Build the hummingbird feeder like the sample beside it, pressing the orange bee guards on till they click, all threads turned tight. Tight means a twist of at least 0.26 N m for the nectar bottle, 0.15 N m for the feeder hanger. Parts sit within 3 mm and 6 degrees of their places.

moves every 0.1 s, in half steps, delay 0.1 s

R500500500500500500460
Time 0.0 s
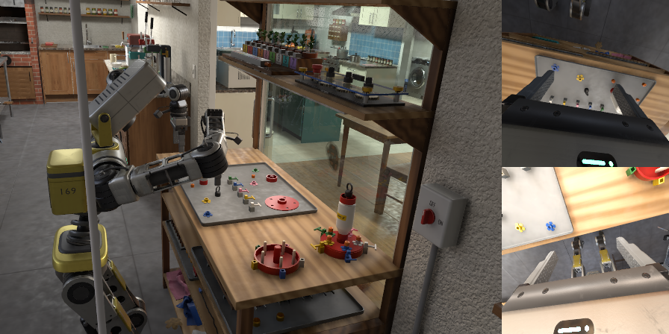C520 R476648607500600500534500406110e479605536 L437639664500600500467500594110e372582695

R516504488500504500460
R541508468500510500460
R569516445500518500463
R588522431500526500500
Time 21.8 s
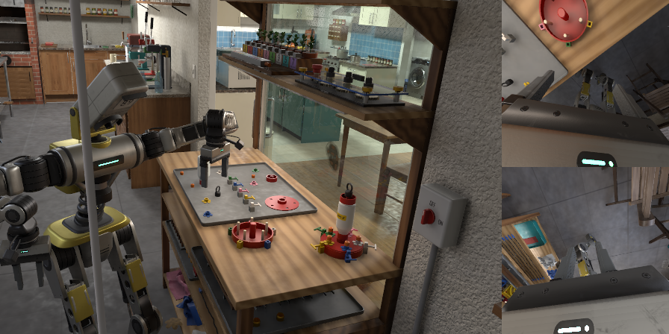C520 R377680487500600500408500460036e305629490 L479645602500600500455500410110e479611671

R501500501 B500500580
B500500577
R500500500 B500500574
B500500569
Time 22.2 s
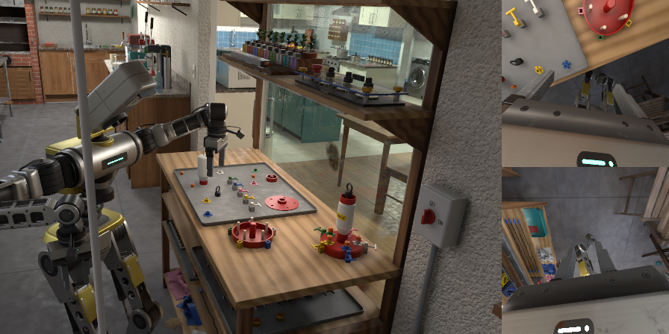C520 R404680492500600500420500440036e333629478 L476645627500600500477500403110e461611694

B500500563
B500500557
L501500499 B500500550
B500500541
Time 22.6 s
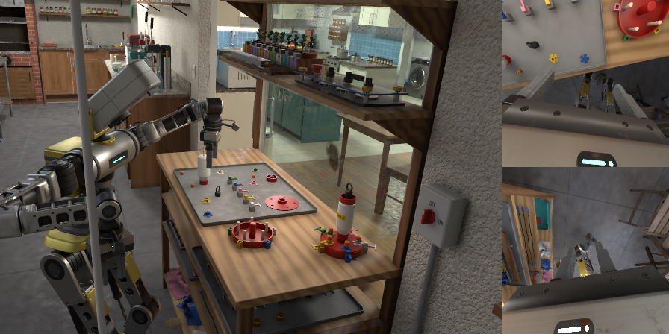C520 R423680499500600500432500427036e355629474 L471645645500600500495500400110e444611709

R499500499 L500500497 B500500532
B500500524
B500500515
R499500499 L501500499
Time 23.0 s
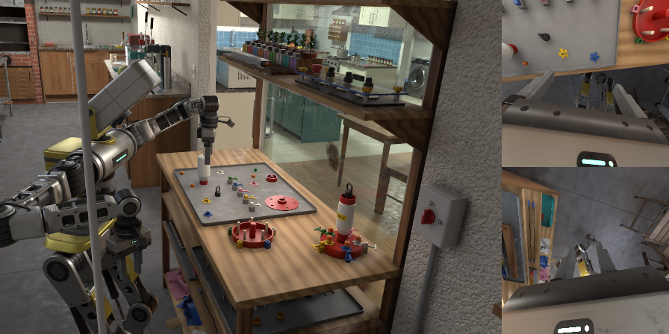C520 R430680504500600500438500422036e365629473 L467645652500600500502500400110e436611714

hold
hold
hold
L506502503500500500460
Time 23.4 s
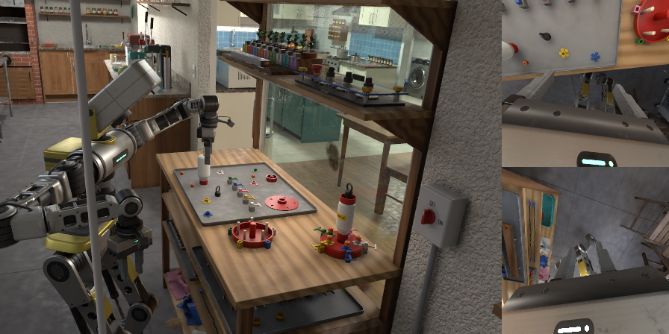C520 R430680503500600500438500422036e365630473 L468645652500600500502500400110e436611714

L531508510500500497460
L563514522500500497463
L593524532500498494500
L613530538502498490500
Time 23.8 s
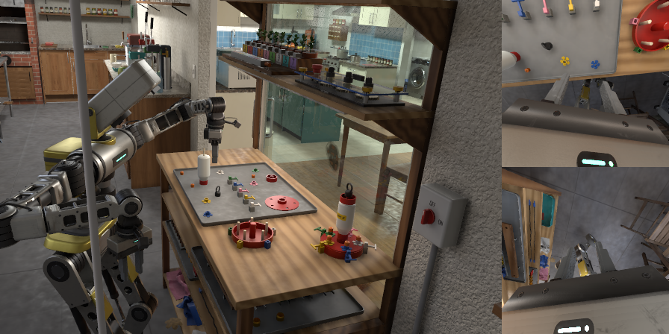C520 R430680503500600500438500422036e365630473 L480648656502600500503500400055e438613712

L621536541502498487500
L623538540501498486500
L623542540501498483500e527508476
L620546540501498483500
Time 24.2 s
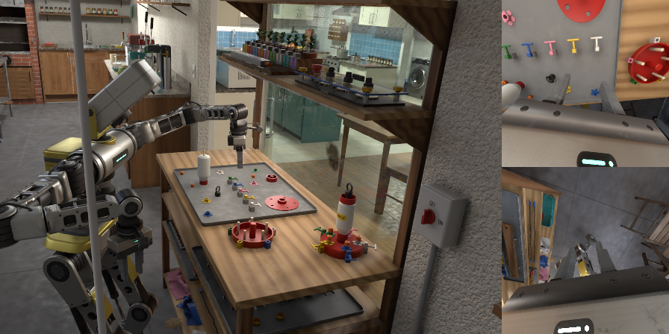C520 R430680503500600500438500422036e365630473 L506656664511599501504500400055e444616708

L618550538501496483500
L616556538501496483500
L613564538502498485500
L607572535502498485500
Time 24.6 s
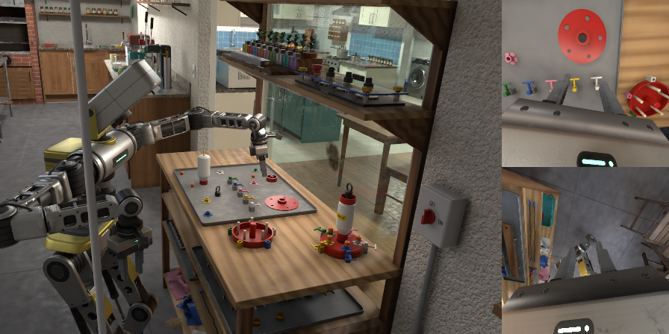C520 R430680503500600500438500422036e365630473 L530668672522598502507500400055e452620699

L595584530501498486500
L578592524501498486500
L552588515
L525572507500500494500
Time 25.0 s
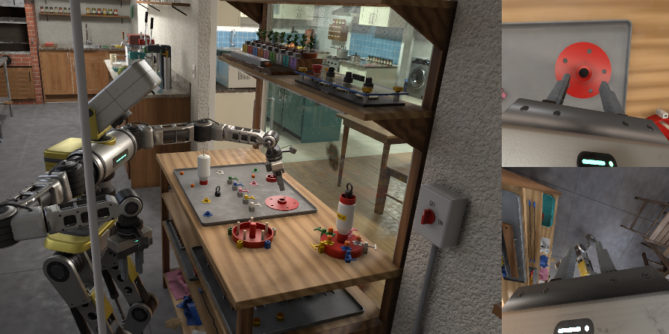C520 R430680503500600500438500422036e365630473 L546687678529596502508500400055e459630687

L510540502
L503512500500500497500
hold
hold
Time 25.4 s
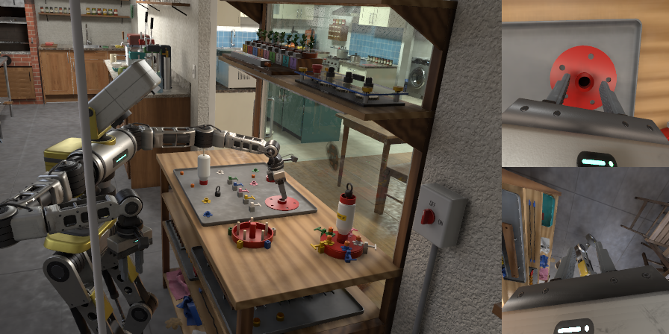C520 R430680503500600500438500422036e365630473 L547692678530595502508500400055e459633686

L500500500
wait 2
L501524499
L503544497
L501538499
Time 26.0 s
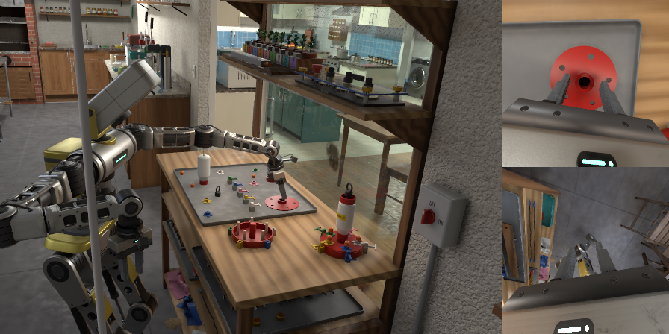C520 R430680503500600500438500422036e365630473 L547695678531595502508500400055e460635685

L501518499
L500506500
hold
hold
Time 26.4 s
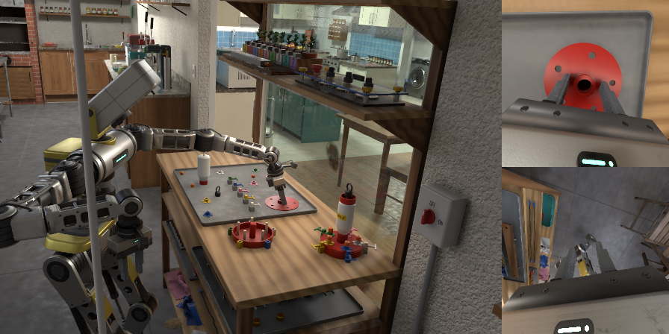C520 R430680503500600500438500422036e365630473 L548699678531595502508500400055e460636684

L500500500500498500473
hold
hold
hold
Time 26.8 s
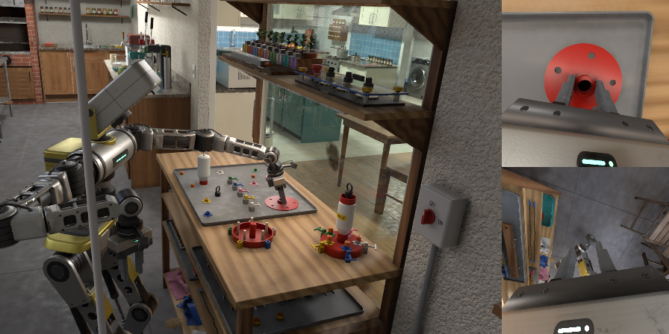C520 R430680503500600500438500422036e365630473 L548699677530595502509500400036e460636684

hold
hold
L495468491500504500490
L487436477500510500500
L468428440501522501500
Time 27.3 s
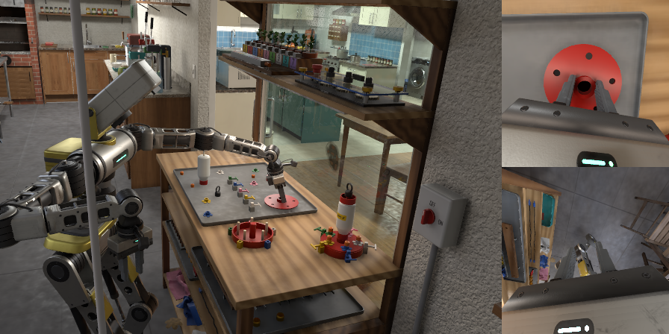C520 R430680503500600500438500422036e365630473 L547692675531595501505500400036e459633687

L448442407501532504500
L438456389501540504500e489470524
L434466385498546504500e491472514
Re500502500 L432474381498550504500e497482503
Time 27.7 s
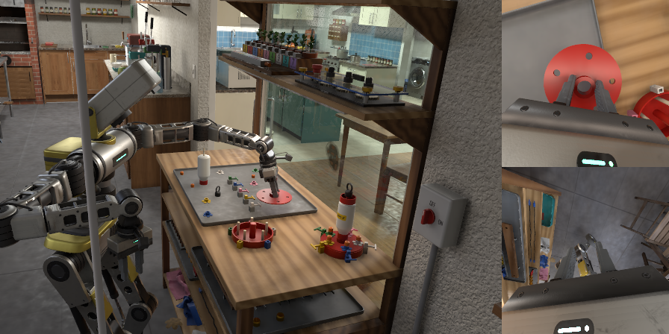C520 R430680503500600500438500422036e365630473 L534682654528596494477501403036e456626693

L432480381500552503500e503490492
Re500494500 L434482376497550500500
L432490378497548500500
L434494379496544498500
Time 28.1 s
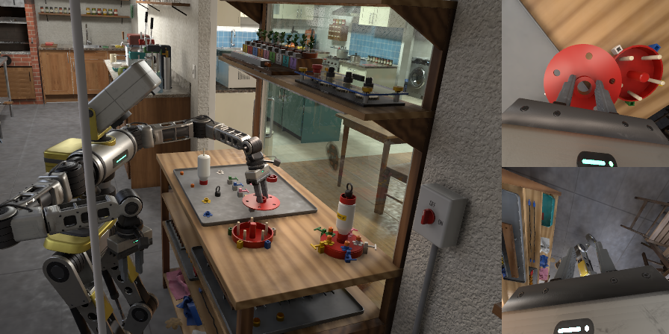C520 R430680503500600500438500422036e365629473 L520678628524596484444500417036e457623690

L435506386499538499500
L451518413499526499500
L469528442499516499500
L486522472
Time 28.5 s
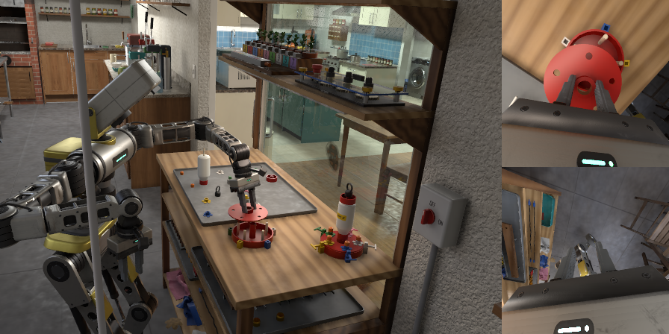C520 R430680503500600500438500422036e365630473 L509682609521595478428500431036e460625683

hold
hold
hold
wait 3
L513500485
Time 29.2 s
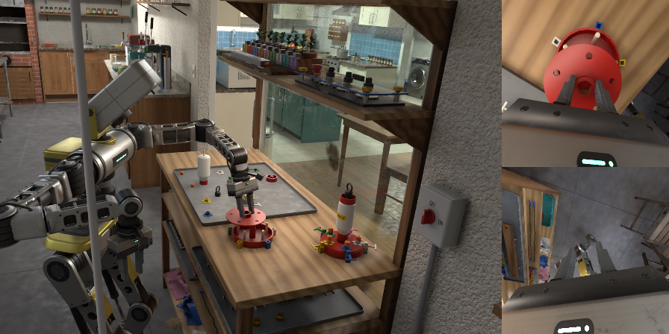C520 R430680503500600500438500422036e365630473 L508683608521595478427500431036e461625683

L526500469499502501500
L532500461
L532500463500500500500
L521502478
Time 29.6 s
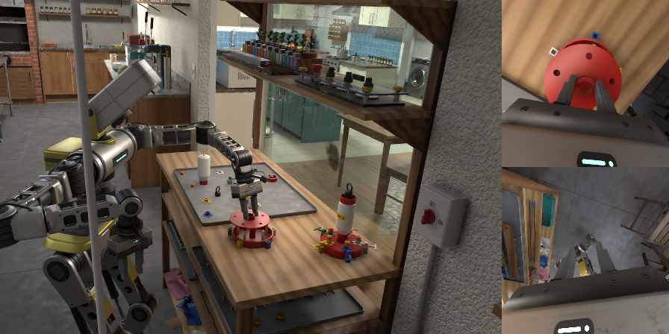C520 R430680503500600500438500422036e365630473 L514683602520595477427499432036e463626673

L507504493
L501504501
L499502501
hold
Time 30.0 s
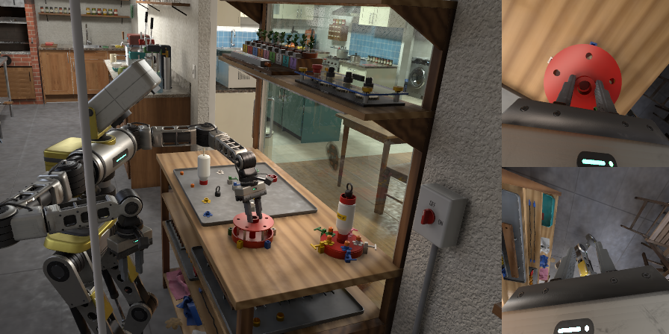C520 R430680503500600500438500422036e365630473 L515683600520595477427499432036e464627672

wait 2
L500500500
L500502500
L500506500
L500510500
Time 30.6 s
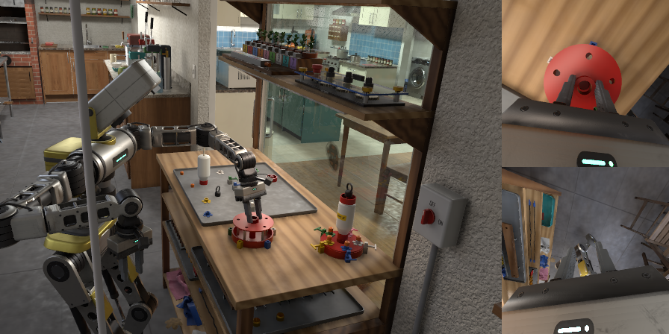C520 R430680503500600500438500422036e365630473 L515684600520595477427500432036e464627672

L500512500
L500512500
L500510500
L500512500
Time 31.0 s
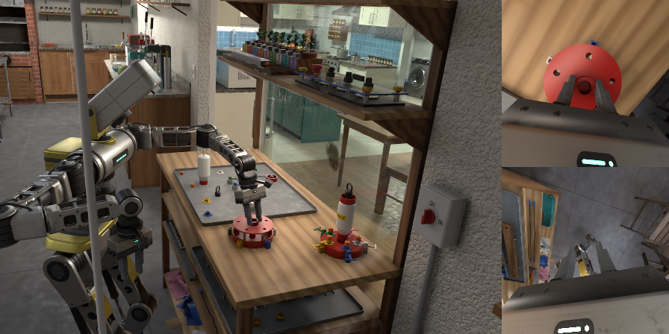C520 R430680503500600500438500422036e365629473 L515686600520595477427499432036e464628672

L500516500
L500500500
hold
hold
